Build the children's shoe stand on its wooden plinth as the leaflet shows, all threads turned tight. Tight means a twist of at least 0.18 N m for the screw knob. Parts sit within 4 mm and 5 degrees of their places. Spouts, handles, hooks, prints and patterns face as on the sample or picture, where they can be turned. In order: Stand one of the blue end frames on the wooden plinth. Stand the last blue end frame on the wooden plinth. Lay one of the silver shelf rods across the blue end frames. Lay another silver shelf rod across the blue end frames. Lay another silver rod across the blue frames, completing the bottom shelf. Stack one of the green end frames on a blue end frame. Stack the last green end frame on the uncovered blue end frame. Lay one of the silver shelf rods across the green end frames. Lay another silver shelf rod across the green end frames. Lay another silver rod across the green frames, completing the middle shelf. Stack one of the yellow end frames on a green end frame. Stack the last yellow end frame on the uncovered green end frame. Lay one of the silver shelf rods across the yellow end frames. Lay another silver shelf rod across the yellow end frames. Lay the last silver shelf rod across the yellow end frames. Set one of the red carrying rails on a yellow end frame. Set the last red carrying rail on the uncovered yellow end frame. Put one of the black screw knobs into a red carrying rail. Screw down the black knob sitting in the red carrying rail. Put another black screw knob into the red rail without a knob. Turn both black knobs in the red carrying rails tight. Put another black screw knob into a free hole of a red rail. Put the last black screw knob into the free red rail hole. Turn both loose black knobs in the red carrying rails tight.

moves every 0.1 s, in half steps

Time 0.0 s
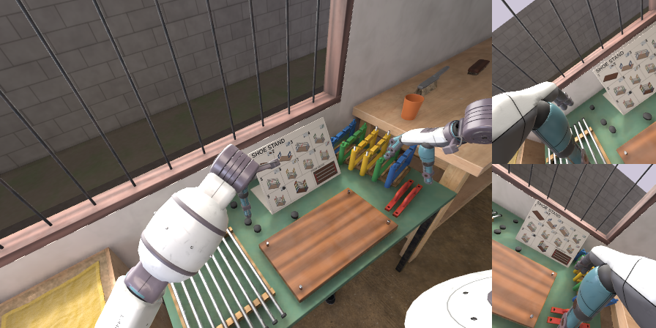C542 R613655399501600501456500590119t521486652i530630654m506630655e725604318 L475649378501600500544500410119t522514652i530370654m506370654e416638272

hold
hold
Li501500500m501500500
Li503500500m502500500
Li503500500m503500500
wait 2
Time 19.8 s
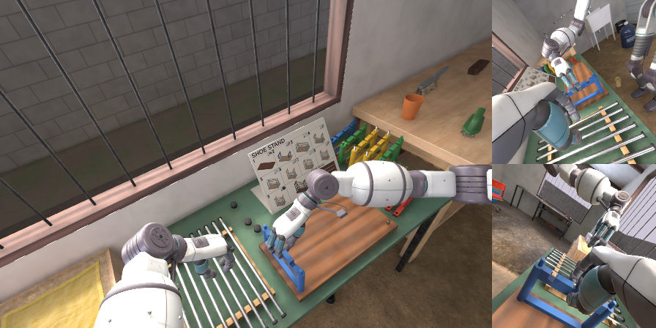C542 R506695357474595484417470453013t522541653i533574655m509575654e651660377 L457676334500600499419499441019t521462653i534423655m509422654e462613215

R498504501t501508498i499495499m500498499 L505514515
R498502501t500503500i500498500m500499500 L512530530
Rt500499500i500501500m500501500 L522550549502502499500
L526562563502504499500
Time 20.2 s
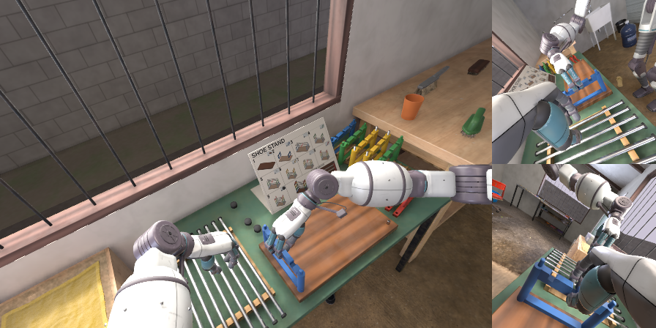C542 R506694357475595484417470452016t522539653i534576655m509576655e650659377 L461683341500600500418500442019t521462653i534423655m509422654e463618220

R501502502m500501500 L533570573501506497500
R501498502t500499500i500501500m500501500 L531574574502506499500
R500480500t500497500i500503500m500503500 L532576571502506499500e518548573
R500456500t500492500i500508499m500506500 L533578568502506499500
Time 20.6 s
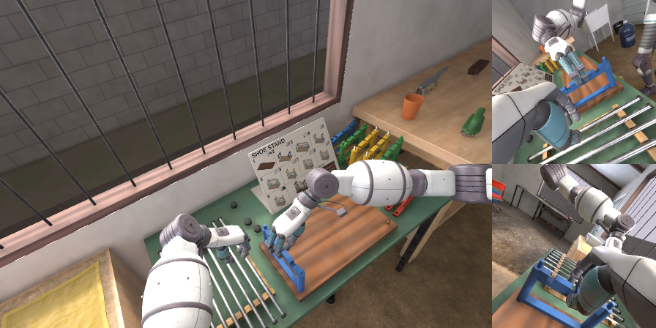C542 R506692357475595484417470453020t521537653i534578655m509579654e650659378 L468699356502600500416502446019t521462653i534423655m509422654e467630236

R502424505t500494500i500507499e499470527 L529576564504506498500
R506406513500502500500t500502500i500498500m500498500e501460535 L524578553
R517400527500506500500t500506500i500495500 L516566535
R526406543499508498500t500501500i500501500m500499500 L509552516
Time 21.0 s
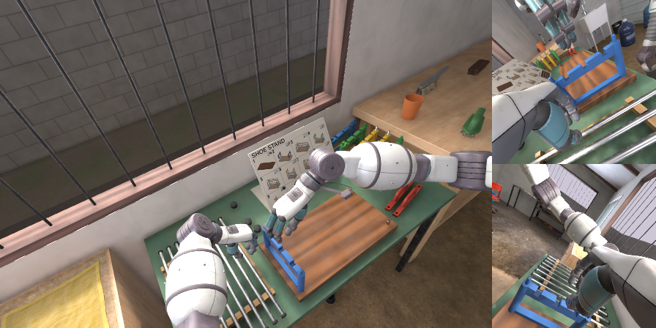C542 R509673361474595485416470455021t522537653i534579655m509579655e651652384 L472714365503600501415503448019t521462653i534423655m509422654e472638249

R537418562501512497500t500502500i500499500m500499500 L502528504
R545434574501514497500m500499500
R552452584500518496500t500506499i500495499m500496499
R554464590500522496500t500501500i500498500m500499500 L502500499500502500500
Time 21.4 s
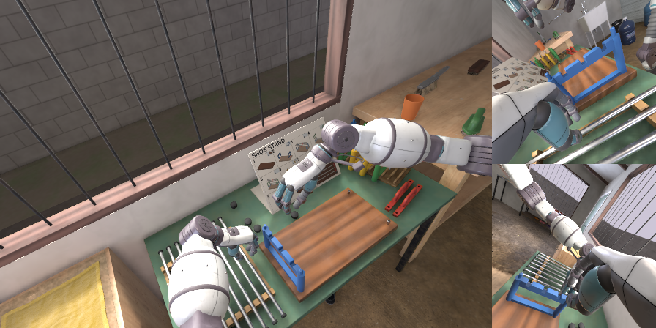C542 R518660377475596489411472465016t522540653i534577654m509577654e660645391 L472716366503600502415503448019t521462653i534423655m509422654e473640250

R555472591502524495500
R556480593502526495500
R557488595502526495500
R557494595502526495500t500499500
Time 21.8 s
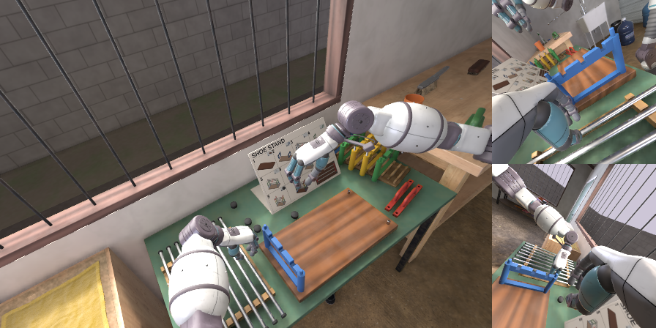C542 R530656397477597494405476482018t522539653i534577655m509577655e672640394 L472716366503600501414503448019t521462653i534423655m509422654e473640250

R557496595502526495500e555474510
R557498595502526495500
R558500597502526495500
R558502597502526495500 L500500500
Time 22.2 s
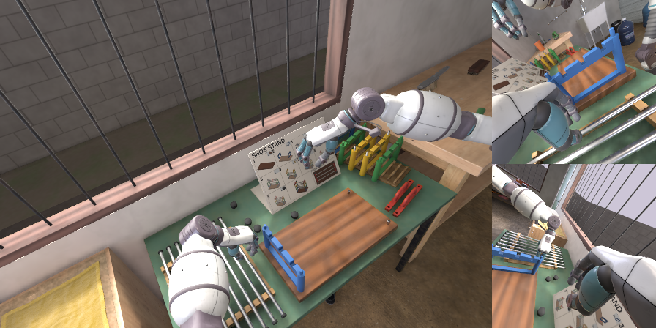C542 R543655417479598499402479500018t521538653i534577655m509577655e684635395 L472716366503600501414503448019t521462653i534423655m509422654e473640250

R557502595501526493500
R555500596501526493500
R555500596502526495500
R557500595500526496500
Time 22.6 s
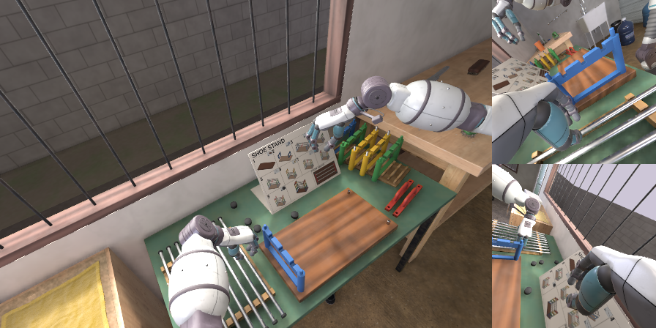C542 R555655437484599503403483518018t521538653i534577655m509577655e691632396 L472716366503600501414503448019t521462653i534423655m509422654e473640250

R557500595499526494500
R558500597499526494500e522476505
R555500596500526496500e519476507
R555500596500526496500
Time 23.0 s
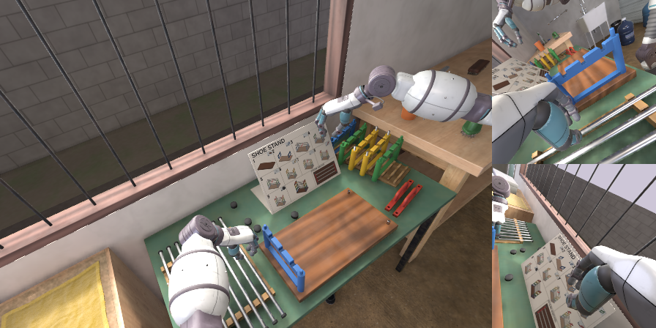C542 R567655458488599504408487536018t521538653i534577655m509577655e696627397 L472716366503600501414503448019t521462653i534423655m509422654e473640250

R557502595499528494500
R555504596499528494500
R555508596499526494500
R555514596500526496500
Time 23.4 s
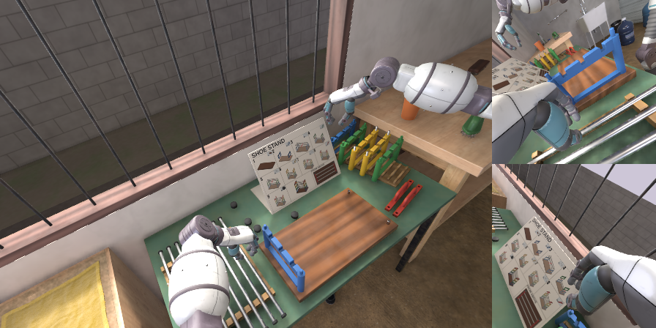C542 R579656478492600504416491554018t521538653i534577655m509577655e696624398 L472716366503600501414503448019t521462653i534423655m509422654e473640250

R555518596500526496500
R554528594499526494500
R552540589498522495500
R549554583498520496500e479496507
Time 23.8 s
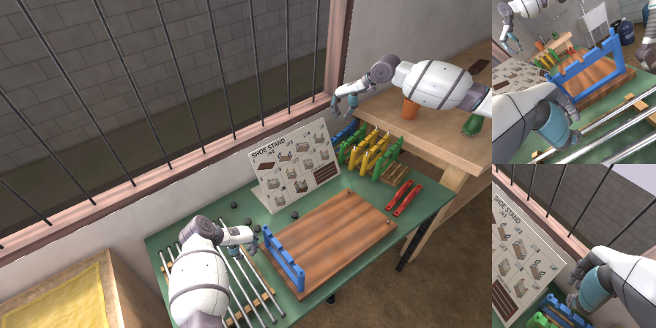C542 R591663497496600503426495568018t521538653i534577655m509577655e693623399 L472716366503600501414503448019t521462653i534423655m509422654e473640250

R543568575501518497500
R536580565501514497500
R525594546501510497500
R516596530501506497500
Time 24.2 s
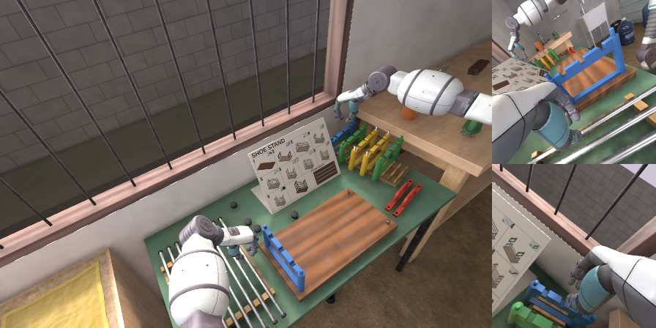C542 R599680509498600502433497574018t521538653i534577655m509577655e687625400 L472716366503600501414503448019t521462653i534423655m509422654e473640250

R506582513
R502556504
R500528500
R500512500
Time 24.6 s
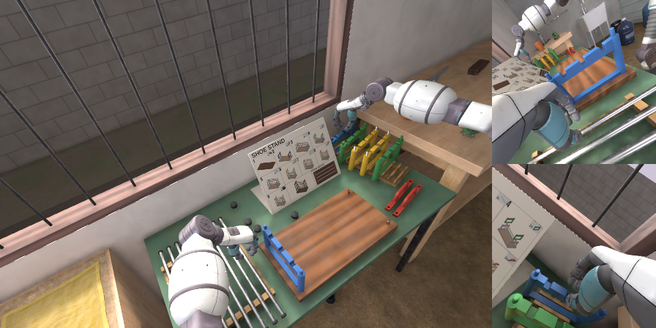C542 R600690511498600503433497575018t521538653i534577655m509577655e683629399 L472716366503600501414503448019t521462653i534423655m509422654e473640250

hold
hold
R499500498
hold
R502504499 L500504500
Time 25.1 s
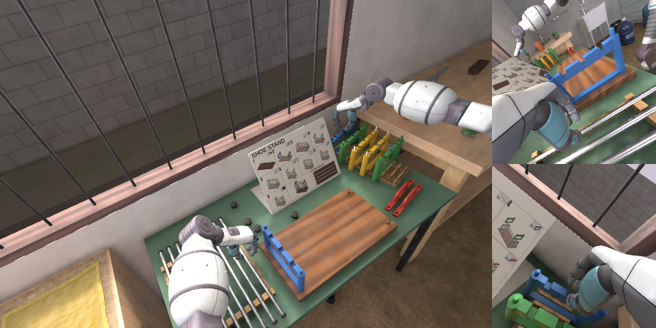C542 R599690511498600503433497575018t521538653i534577655m509577655e683629398 L472716366503600501414503448019t521462653i534423655m509422654e473640250

R503512501503502501500 L501514497
R503520501 L500524496
R502526499 L501528497
R500528500 L500526500
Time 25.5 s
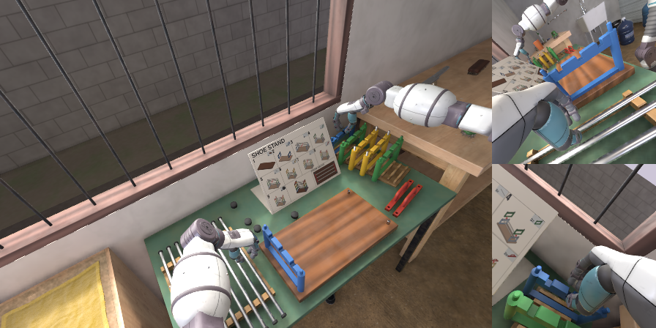C542 R600693511498600504434495575018t521538653i534577655m509577655e683631398 L472720365503600501414503448019t521462653i534423655m509422654e474642250

R500532500 L500526500
R500526500t500502500i500496500m500496500 L500522500t500496500i500503500m500503500
R500516500t500504500i500495500m500495500 L497514499t500494500i500505500m500504500
Ri500494500m500495500 Lt500499500i500505500m500504500
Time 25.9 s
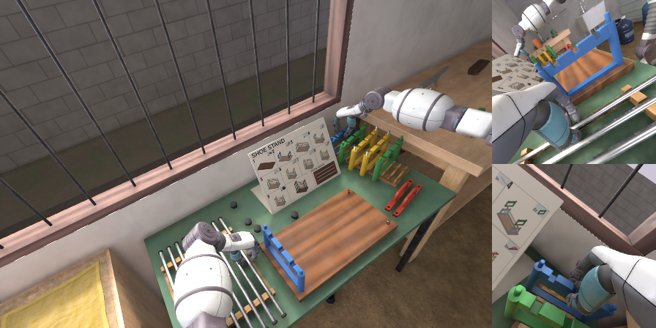C542 R600699511498600504434495575015t522539653i534575655m509575655e681633397 L472724365503600501414503449014t522459654i534425655m509425654e475643251

Rt500499500i500499500m500499500 Lt500501500i500505500m500504501
Rt500505499i499498499m500498499 Li500501499m500504500
R500504500t501510497i499496498m500497498 Lm500505500
Rt501512497i499495498m500495498 L497504499m500505500
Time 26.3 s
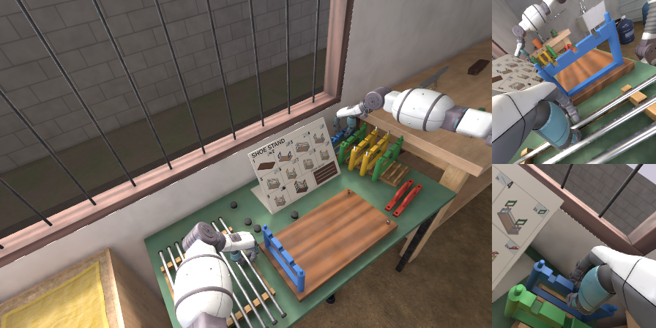C542 R600699511498600504434495575013t521540653i533573655m509574655e681633397 L473724365503600502414504449012t521460654i534427655m509429655e475643251

Lt500495499i499503500m500501500
Rt501511497i499494498m499494498 Lt501490497i499505499m500502498
R500490500 Lt501486496i499507498m500504497
R498468501
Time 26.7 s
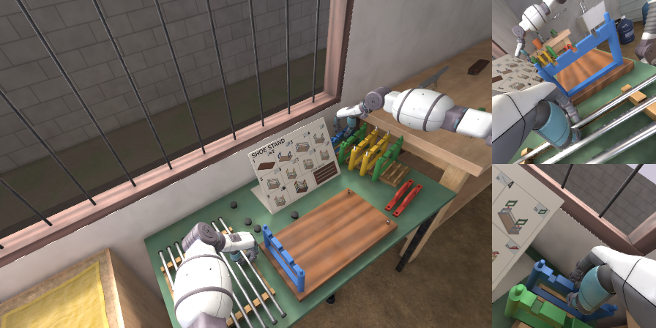C542 R600698510498600504434496575012t521540653i533573654m509573654e682633397 L472724365503600502414504449009t522458653i533429654m509429654e475643251

R499436503e518472511 Lt501489497
R498406501500498500500e523460516 Lm499505498
R500390500500494500500 L499492498
R500384500498488501500 L499472498
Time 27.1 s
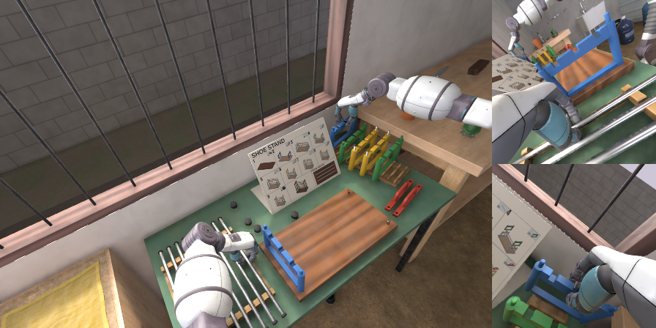C542 R600681511498600505433495574012t521540653i533573654m508573655e686626399 L472724365503600501414504449008t522458653i534429654m509429654e475643251

R500386496498482501500 L498440501500496500500
R500388485500476500500 L498410501500494500500e473462475
R501412458499470498500 L502392499500488500500e470456468
R502440427497468499500 L501386497500480500500e471456461
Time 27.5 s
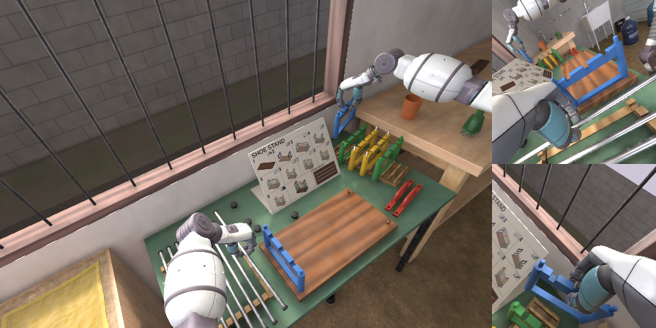C542 R599659507498600505422496562012t521540653i533573654m508573655e690619402 L472708365503600502417503444008t522458653i534429654m509429654e471636246

R500468403498466501500 L501388497500474500500e474458457
R500490390498464501500 L500390500502468499500e476458456
R500500384497462499500 L501392502501462497500e480456456
R497500383497462499500 L500394500501460497500e481456458
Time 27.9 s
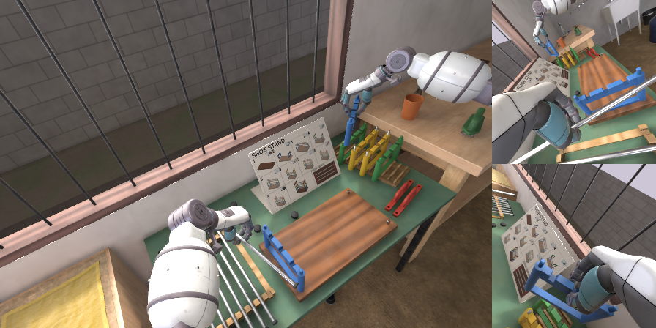C542 R599655485498600504409496540012t521540653i533573654m508573655e703620397 L472685365502600502432503427008t522458653i534429654m509429654e466627237

R497500383498462501500 L500398500500462500500e483456462
R499506382496462500500 L501404497500462500500e483458468
R500502384496460500500 L500398500502462499500e485456472
R498502384496460500500 L500396500502462499500
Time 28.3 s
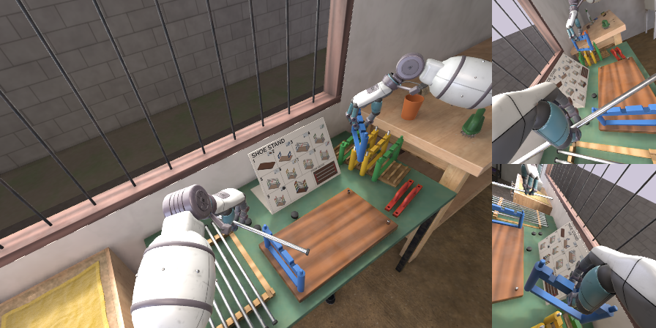C542 R598655460497600503401497514012t521540653i533573654m508573655e713621393 L472663365501600504455504411008t522458653i534429654m509429654e462618230

R497502383496462500500 L502400499499462498500
R497502383497462499500e531498486 L499398498499460498500
R499502382498462501500 L500404487500460500500
R499502382498462501500 L504414465500462500500
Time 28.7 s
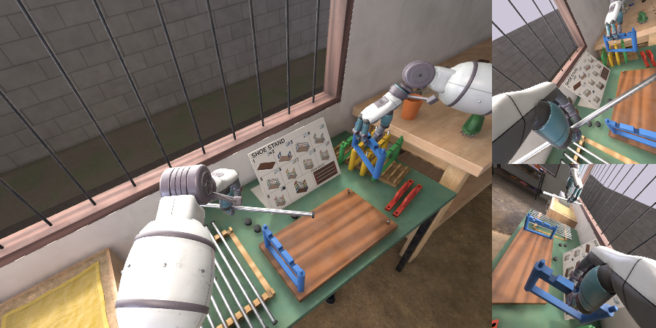C542 R598656436497600502401497487012t521540653i533573654m508573655e720621389 L471642365501600504482504402008t522458653i534429654m509429654e460610226

R498506384497464499500 L507436439500462500500
R498518389497464499500 L507462415500462500500
R498542409496466500500 L507494404500462500500
R499574439497470499500 L508518406500462500500
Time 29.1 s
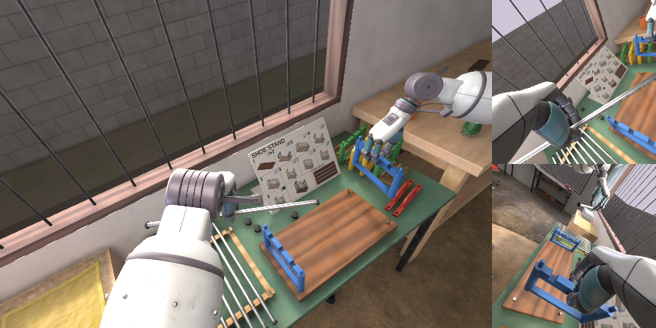C542 R597659414497600501407498462012t521540653i533573654m508573655e723623386 L473633349500600504509504401008t522458653i534429654m509429654e460598209

R498598468497478499500 L508546426499462498500
R499610487497484499500e488536488 L505572454499464498500
R500596500497490499500 L503594479499464498500
R499574503 L501606493500466500500
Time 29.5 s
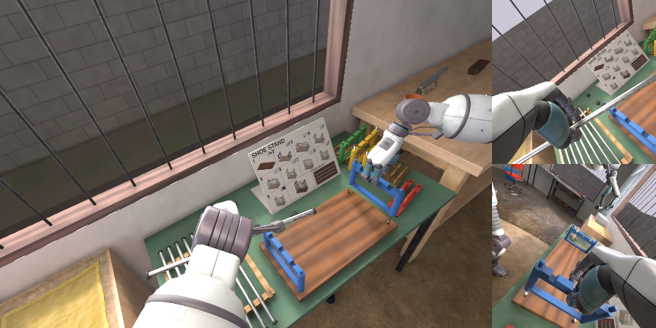C542 R597680410498600500413498451012t521540653i533573654m508573655e721631384 L474647337499600504535504407008t522458653i534429654m509429654e463592197

R498544501500498500500 L502608499500470500500
L502608499498478501500
L502592499498486501500e504544514
L500570500e503528507
